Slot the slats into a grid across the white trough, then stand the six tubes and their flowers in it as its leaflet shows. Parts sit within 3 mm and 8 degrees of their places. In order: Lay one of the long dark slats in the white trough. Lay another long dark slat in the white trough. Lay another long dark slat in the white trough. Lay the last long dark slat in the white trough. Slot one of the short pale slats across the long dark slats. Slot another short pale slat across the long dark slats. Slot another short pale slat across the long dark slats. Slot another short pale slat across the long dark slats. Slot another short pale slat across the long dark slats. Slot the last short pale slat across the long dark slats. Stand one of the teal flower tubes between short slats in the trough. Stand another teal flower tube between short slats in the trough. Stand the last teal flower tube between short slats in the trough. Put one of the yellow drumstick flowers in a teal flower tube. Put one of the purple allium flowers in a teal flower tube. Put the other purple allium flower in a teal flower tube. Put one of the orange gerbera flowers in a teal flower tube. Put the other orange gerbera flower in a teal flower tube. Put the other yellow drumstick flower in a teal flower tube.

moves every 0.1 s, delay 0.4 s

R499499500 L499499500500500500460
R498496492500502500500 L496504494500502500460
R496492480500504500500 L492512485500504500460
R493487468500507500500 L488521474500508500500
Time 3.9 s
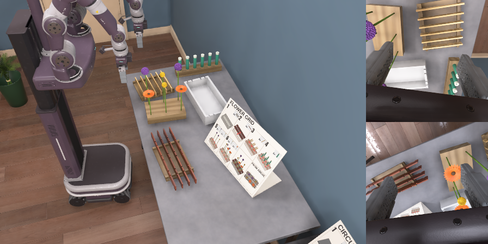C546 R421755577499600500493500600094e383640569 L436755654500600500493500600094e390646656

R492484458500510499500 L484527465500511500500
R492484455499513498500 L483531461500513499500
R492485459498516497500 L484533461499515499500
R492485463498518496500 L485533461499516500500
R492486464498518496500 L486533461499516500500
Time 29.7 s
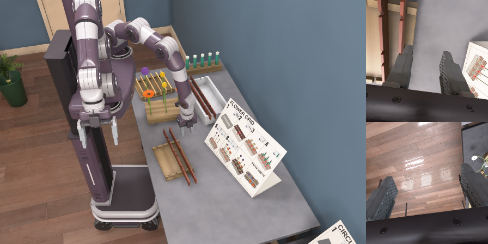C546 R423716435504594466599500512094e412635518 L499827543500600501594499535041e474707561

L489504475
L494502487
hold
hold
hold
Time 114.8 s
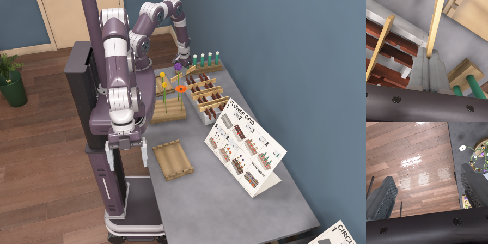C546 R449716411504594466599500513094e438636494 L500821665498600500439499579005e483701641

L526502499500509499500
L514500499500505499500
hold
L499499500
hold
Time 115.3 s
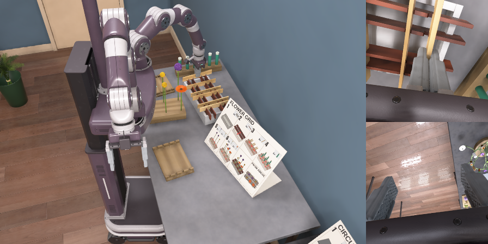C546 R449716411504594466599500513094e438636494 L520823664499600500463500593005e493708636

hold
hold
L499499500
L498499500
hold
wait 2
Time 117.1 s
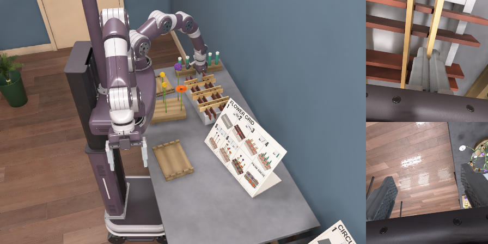C546 R449716411504594466599500513094e438636494 L520833664499600500465500594005e494718636

L499500500501500500515
hold
hold
hold
L500498499
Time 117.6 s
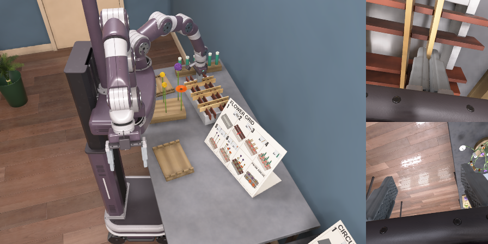C546 R449716411504594466599500513094e438636494 L520834664499600500465500594005e494719636

L500490499
L499481499
L496472500500497500500
L492465501499493500500
L486464501499491500500
L482467502500492500525
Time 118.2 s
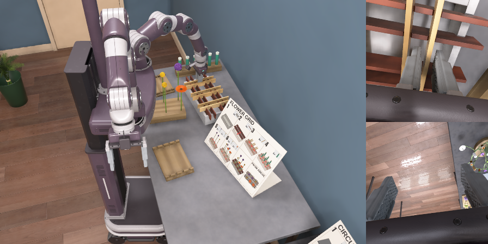C546 R449716411504594466599500513094e438636494 L520833664499600501465499594020e494718636

L483474501500494501500
L488482501499496501500
L493491500499498500500
hold
hold
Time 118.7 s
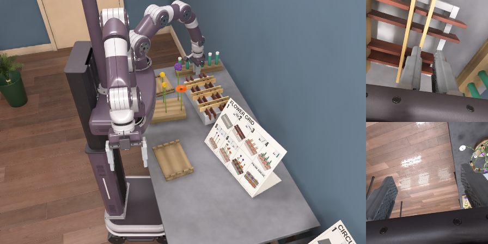C546 R449716411504594466599500513094e438636494 L515816664500600501454499589022e490700637

hold
hold
hold
B499502498
L500499500 B494510494
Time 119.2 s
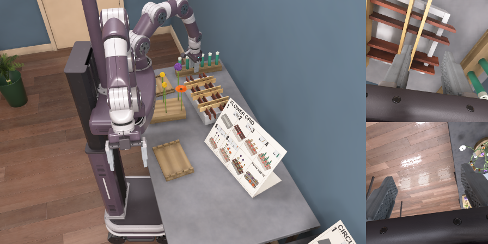C546 R449716411504594466599500513094e438636494 L512812665500600500451500587045e488695637

B488520488
B483530481
B478539476
B474546472
B471551469
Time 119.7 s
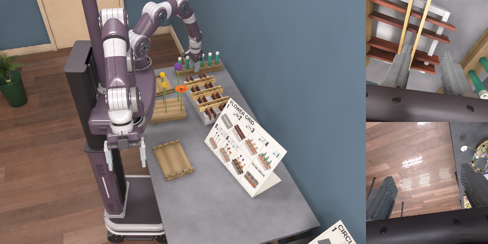C546 R445717413503594466599500511094e435636498 L512811666499600501453499588045e487695640

B470554466
B470555466
B470554467
B472550469
B475545472
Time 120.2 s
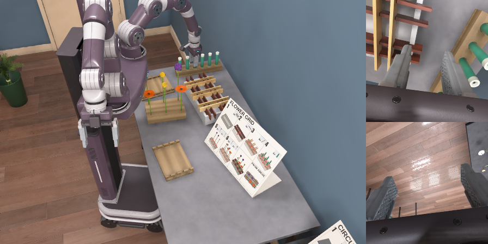C546 R417716440500594465600500500094e417636523 L512811683500600500463500593045e485695659

B479537477
B484528482
B489518489
B495508495
hold
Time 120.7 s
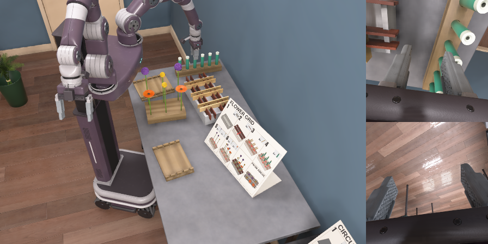C546 R392715469496594465599500489094e402636551 L514812700500600500473500596045e485695678

hold
hold
hold
hold
hold
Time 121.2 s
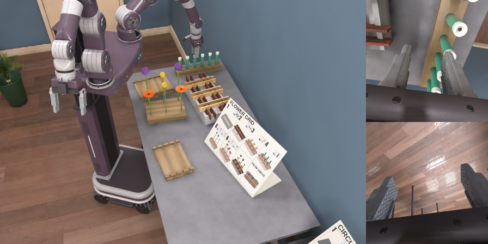C546 R388716473495594466599500486094e400636555 L515811702500600500475500597045e485695681

hold
hold
hold
L492500501500496500500
L483502504500491500500
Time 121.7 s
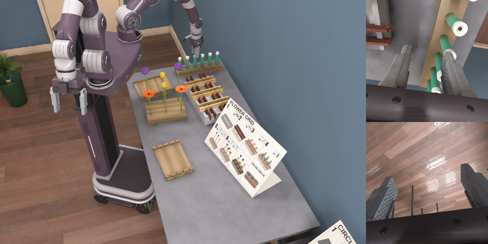C546 R388716474495594466599500487094e400636556 L515812702500600500475500597045e485695681

L478503505500487500500
L476503506500485500500
L475503506500484500500
L476503505500483500500
L476503505500483500500
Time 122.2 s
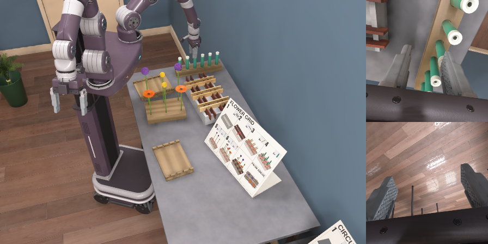C546 R389716474495594466599500486094e400636556 L511812703500600500466500594045e484695683

L476503505500484500500
L479503505500487500500
L484502504500491500500
L491501502
L497499500501499500500
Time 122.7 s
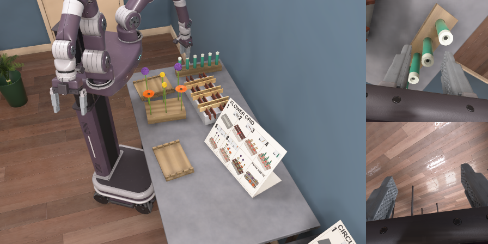C546 R388716474495594466599500486094e400636556 L496815707500600499436501577045e476694689

L499499499
hold
L499501499500500501491
L497509499
L496519499500499500500
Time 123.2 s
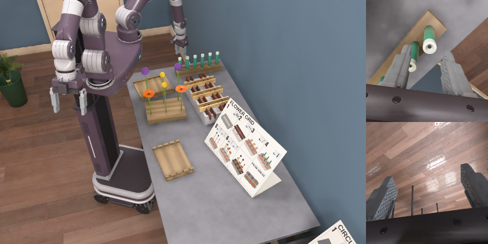C546 R388716474495594466599500486094e400636556 L492816709501600500430500571045e474693691

L497522500
L498520500
L499512500
L500505500
L500501499
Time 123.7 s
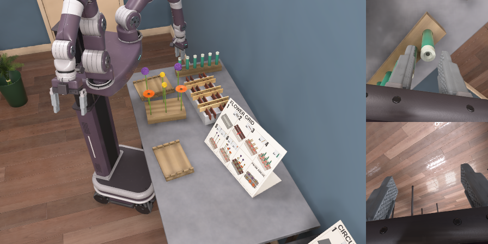C546 R388716474495594466599500487094e400636556 L490822708500600500429500571036e475698691

hold
hold
L499499499500500500475
hold
L500499500
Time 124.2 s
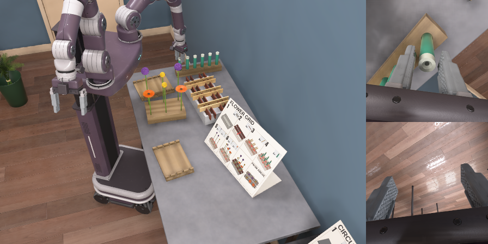C546 R388716474495594466599500486094e400636556 L490827708500600500429500571036e475704692

hold
hold
hold
L499487499
L500474498
L504465492500502500500
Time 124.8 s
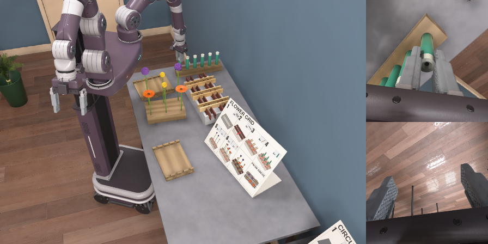C546 R388716474495594466599500486094e400636556 L490827709500600500429500571021e475703692

L508461483500505500500
L515465472499509500500
L520472463499511501500
L523477458499512501500
L524480457499513500500
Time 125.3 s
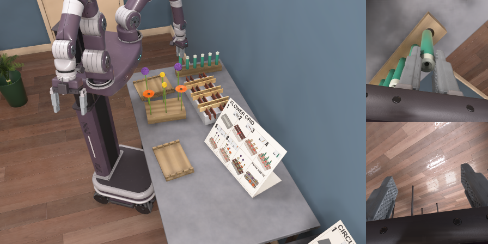C546 R388716474495594466599500486094e400636556 L492813705501600501432500573021e475690688

L525482456499513500500
L525484456499514500500
L525487455499515500500
L526489455499515500500
L528491455499515500500
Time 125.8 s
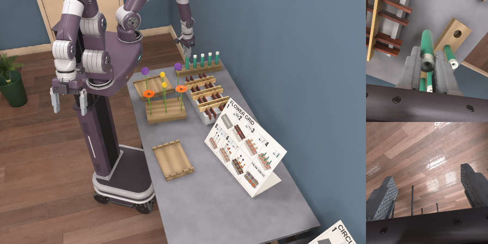C546 R389716474495594466599500486094e400636556 L505800683500600501450499587021e481679670

L528494455499515500500
L529497456499515499500
L529499456499515499500
L530500456499514500500
L531503457500514500500
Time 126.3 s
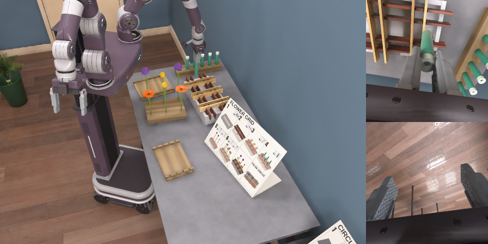C546 R388716473495594466599500487094e400636556 L519795658499600501476499597021e487677652

L531505457500514499500
L531506457499513499500
L531507458499512499500
L529507461499511499500
L523506468499508499500
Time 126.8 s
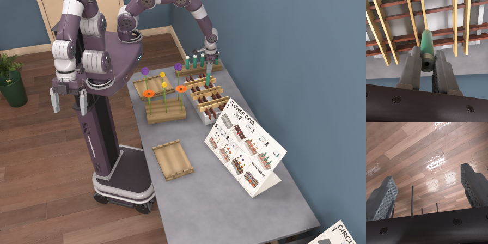C546 R389716473495594466599500487094e400636556 L534796637499600501500499600021e492682639

L516504477499506499500
L508502488
hold
L500499500
hold
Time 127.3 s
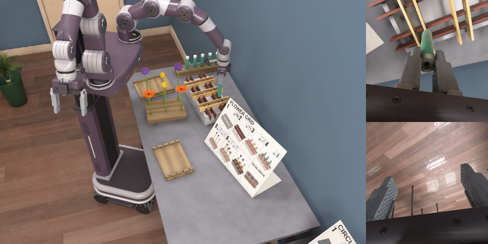C546 R389716473495594466599500487094e400636556 L549799617499600501519499598021e498695627

L500500500
L501504501
L503507501
L502509501499500499500
L500511501
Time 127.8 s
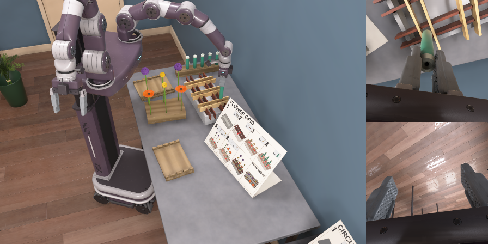C546 R388716473495594466599500486094e400636556 L550799615500600500521500598021e498698625

L499513501
L499517501
L499525500
L499533500
L500534500
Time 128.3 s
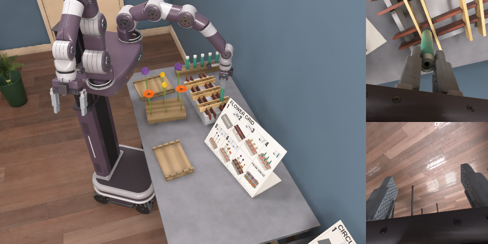C546 R389716473495594466599500487094e400636556 L552805615500600500521500598021e499702626

L499531501
L499523501
L499515500
L499507500
hold
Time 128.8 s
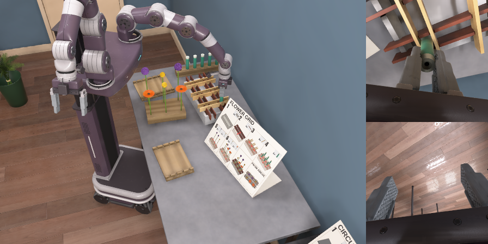C546 R389716473495594466599500487094e400636556 L552823615500600500521500598021e500719625

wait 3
L499499501
hold
L499499501
hold
hold
L499499500500500500513
